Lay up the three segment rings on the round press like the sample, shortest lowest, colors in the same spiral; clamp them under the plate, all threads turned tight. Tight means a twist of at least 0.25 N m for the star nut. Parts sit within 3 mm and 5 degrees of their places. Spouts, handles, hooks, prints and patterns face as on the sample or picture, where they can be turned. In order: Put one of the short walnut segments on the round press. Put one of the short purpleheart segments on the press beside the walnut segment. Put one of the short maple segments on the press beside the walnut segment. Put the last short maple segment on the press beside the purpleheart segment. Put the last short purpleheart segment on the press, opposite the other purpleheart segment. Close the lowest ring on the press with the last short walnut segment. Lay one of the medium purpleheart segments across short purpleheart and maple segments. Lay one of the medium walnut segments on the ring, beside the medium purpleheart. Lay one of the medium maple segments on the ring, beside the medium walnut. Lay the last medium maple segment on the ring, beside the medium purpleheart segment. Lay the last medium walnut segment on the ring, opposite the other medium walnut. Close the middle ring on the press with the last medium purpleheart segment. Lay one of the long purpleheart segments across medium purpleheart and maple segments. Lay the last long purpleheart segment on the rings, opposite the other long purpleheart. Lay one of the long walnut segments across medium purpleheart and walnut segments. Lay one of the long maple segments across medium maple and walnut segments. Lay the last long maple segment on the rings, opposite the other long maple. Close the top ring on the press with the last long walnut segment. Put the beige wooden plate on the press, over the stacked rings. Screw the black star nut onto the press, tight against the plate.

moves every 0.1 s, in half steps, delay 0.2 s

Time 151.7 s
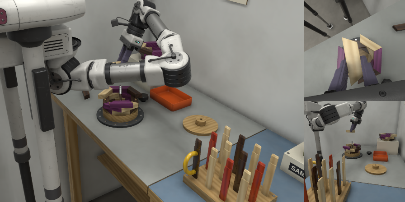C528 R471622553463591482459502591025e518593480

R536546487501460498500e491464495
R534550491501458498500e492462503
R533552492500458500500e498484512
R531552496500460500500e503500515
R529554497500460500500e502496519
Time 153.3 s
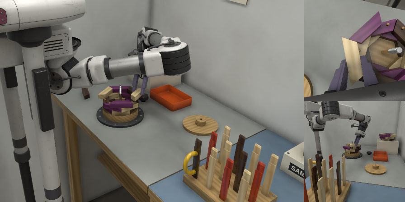C528 R489650548485591462408501540025e517586483

R491518504
R494520503
R497524501
R500518500
hold
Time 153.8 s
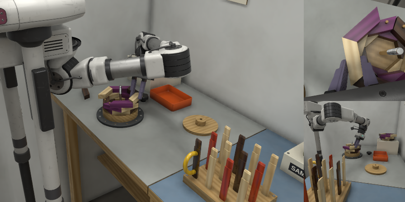C528 R487656549484591461408501539025e518589485

R500504500
hold
R500500500
hold
hold
hold
R500500500500500500512
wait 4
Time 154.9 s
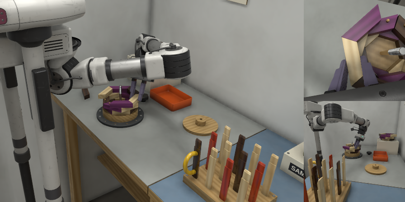C528 R487657549484591461408501539025e518590486

R498478508
R497452519
R486450549
R470466579497498501503
R459484596496490503500
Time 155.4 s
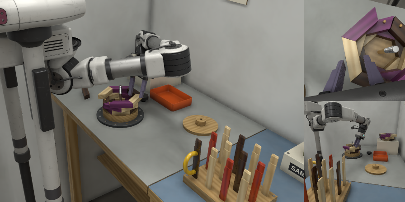C528 R486652551484591461408501539037e518588487

R454494598495480502500e484500627
R446500591494476503500e468478627
R441506589495476502500e458476625
R434510583495476502500e455496618
R428512578495476502500
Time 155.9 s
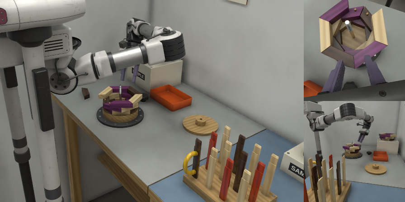C528 R476647574487589456404500528040e514585516

R423518571495476502500
R418522563493474501500
R411526551493474501500e429504594
R407530540493476501500e423492584
R408538522496476500500
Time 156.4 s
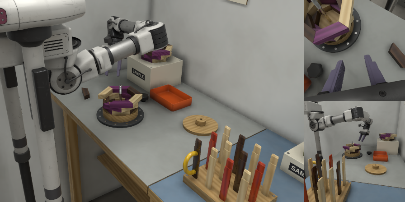C528 R457651594497586449400500505040e500589546

R409546507496476500500
R425548488496478500500
R444546478496482500500
R470530480497490501500
R488512492
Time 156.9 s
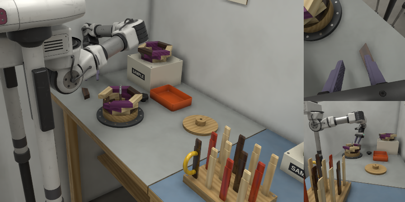C528 R433661599509583445401499483040e483592564

R498502499500500500500
hold
R500502500
R496522498
R490546497
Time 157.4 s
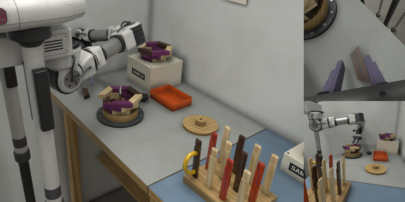C528 R429665597512582444402499479040e481595566

R490552497
R496544498
R501526498
hold
hold
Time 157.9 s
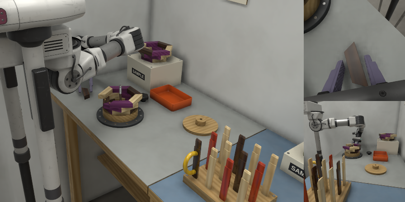C528 R428675596511582444402499479040e480601567

R500500500502500501460
hold
hold
hold
hold
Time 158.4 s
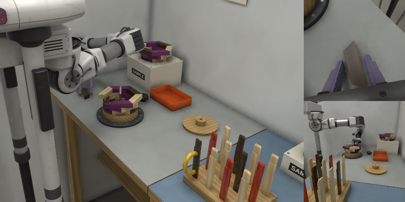C528 R428676596511582444402499479040e481601567

hold
R500498500e497490501
R501474498500498500500
R505444496500494500500
R512422481500490500500
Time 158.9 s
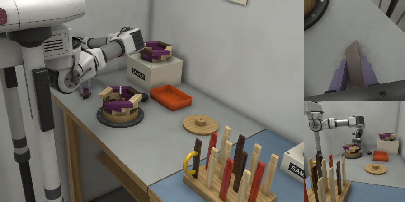C528 R428676596511582444402499479025e480601567

R522416462498486499500
R531422444498484499500
R539432433498484499500
R543442425498484499500e545448442
R544450419498484499500e546452436
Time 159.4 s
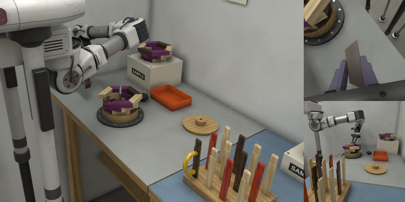C528 R432658588517582446405499469025e486589561

R545458417500484500500e544460433
R549464415499484502500e542466427
R549472413497484501500e545472422
R549478410498484499500e541476420
R549490410498484499500e540486417
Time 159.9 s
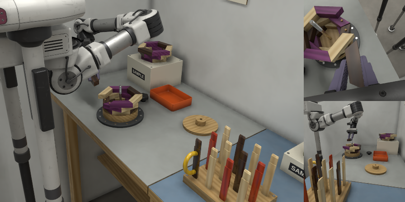C528 R444645567525582449411500455025e498577543

R547504414498484499500e538494418
R538524432498486499500e528506442
R525542456500488500500
R511536479
R504516493
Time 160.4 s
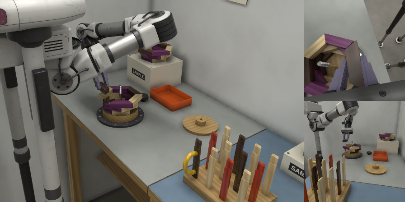C528 R456645544533582453418500443025e508574523

hold
hold
R501512503500498500500
R503522504503498499500
R506524505
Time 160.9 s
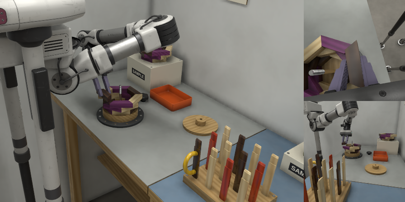C528 R457649541534582454420500440025e510577522

R508520506
R506522505
R501524503
R499516502
hold
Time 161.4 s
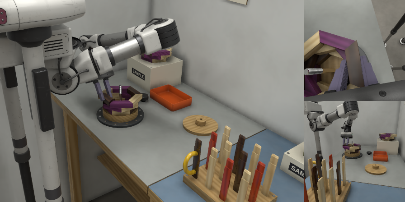C528 R459655543535582455420501440025e510580523

R500506500
hold
R500500500500500500500
hold
hold
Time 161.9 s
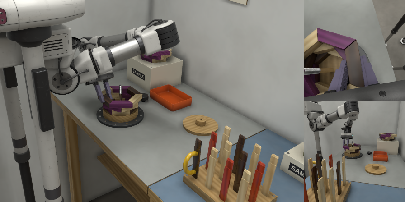C528 R459657543535582455420501440025e510581524

hold
R500500500500500500512
hold
hold
hold
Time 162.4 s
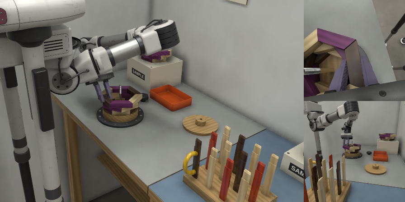C528 R459657543535582455420501440025e510581524

hold
hold
R500498500
R500474500502504501500
R501444498504512505500
R515426492508522506500
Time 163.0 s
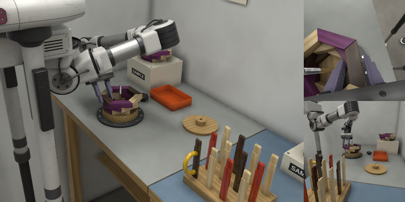C528 R459656543535582455420501440037e510581524

R532422485510532507529
R553436480512536506500
R569458475512538506500
R582480472513538505500
R587494475513538505500e497516375
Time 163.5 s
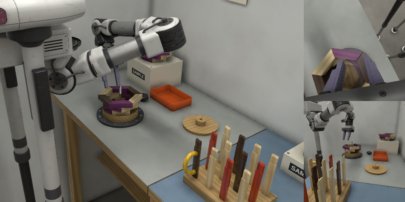C528 R466639540519588456408500461037e513574502

R590506479514538503500
R589516481512538502500
R589522485513536500500
R590524488513536500500
R588528491514536498500
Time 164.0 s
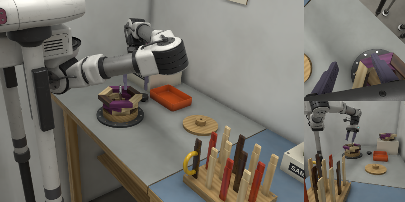C528 R489639534501593464400499495066e512579470

R587530493515538497500
R588534496515538497500
R589534499515536497500e492524471
R589536501513536496500
R588536505513536493500
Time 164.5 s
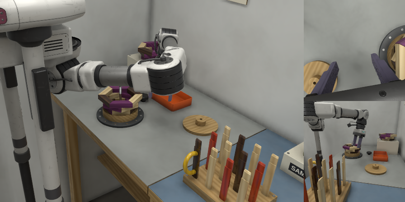C528 R513647532492597478404499529066e510588456

R588536507513536493500
R589536510514536491500
R589538515514538491500
R587538520512538490500
R579536525510534489500
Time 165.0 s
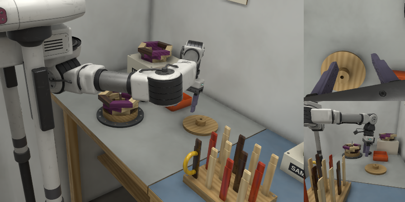C528 R537656533493600493419498559066e510595453

R570532530510530489500
R547520522506520492500
R519508512
hold
hold
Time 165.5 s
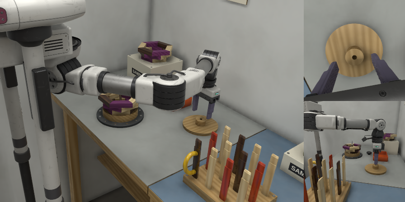C528 R554664538499600502437498578066e513601458

hold
hold
R498524499498500499500
R498548499
R497552501498500499500
R500540500
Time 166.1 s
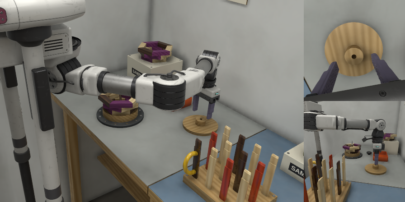C528 R554665538500600501437499578066e513602458

R498522499
hold
hold
R500500500500500500460
R500500500500500500460
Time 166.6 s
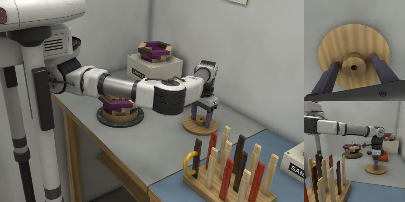C528 R554674538500600501437500578066e513606459

R500500500500500500460
hold
R500498500500500500460
R500498500500500500460
R500500500500500500490
R500500500500500500490
R499494502500500500490
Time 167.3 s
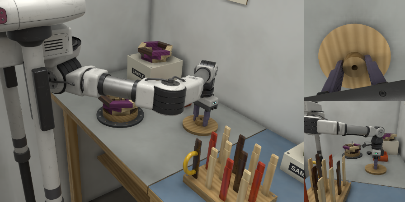C528 R554674538500600501437500578041e513606458

R496468503500496500500
R490438502500492500500e497476496
R470420505500488500500
R448416509500486500500
R431422512500484500500
R421432513499482502500
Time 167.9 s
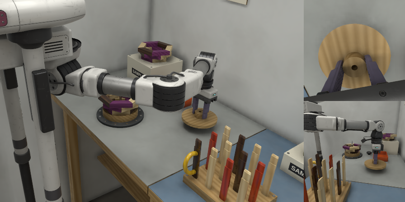C528 R551664539500600501433500574041e512602458

R415440517499482502500
R410446517500482500500
R409452516502484501500
R406456517501484503500
R403460517499482502500
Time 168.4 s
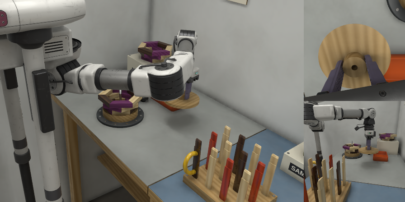C528 R530646543501600500422500563041e510591455

R402462519499482502500
R402464519500484500500
R402468519502482501500
R400472518501482503500
R398478519499482502500
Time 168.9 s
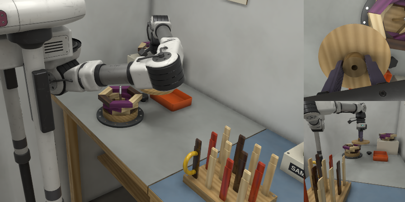C528 R504636547500600500413500550041e509585458

R397486521500484500500
R402498519500484500500e509476552
R423520514501484503500e508490545
R447534511501488503500
R474528507501494503500
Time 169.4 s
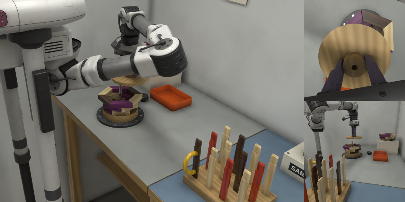C528 R477631552500600500407501536041e511578469

hold
hold
R500498500
R500500500
R500506500
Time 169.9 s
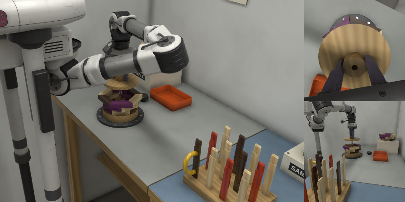C528 R470636554499600500405499530041e513579474

R503512499499500497500
R503518499
R500522500
R500530500
R500534500
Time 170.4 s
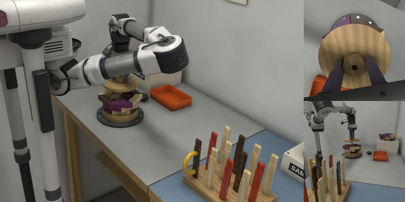C528 R471639554500600499405500530041e513579474

R500536500
R500532500
R499526502
R499518502
R500510500
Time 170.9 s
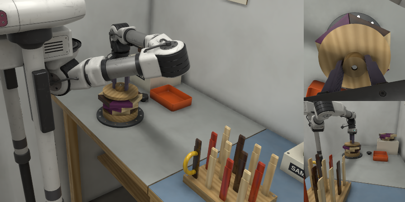C528 R471648554500600499405500530041e515583475

hold
hold
R500500500
hold
hold
hold
R500500500500500500515
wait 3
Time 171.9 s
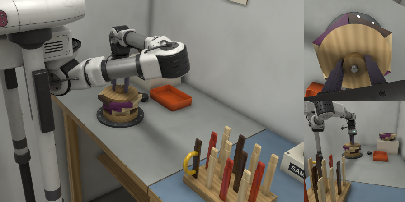C528 R471650554500600500405500530041e515584476

hold
hold
R502490501500502500500
R503464504500506500500
R510450516500512500500
R527462539500524500500
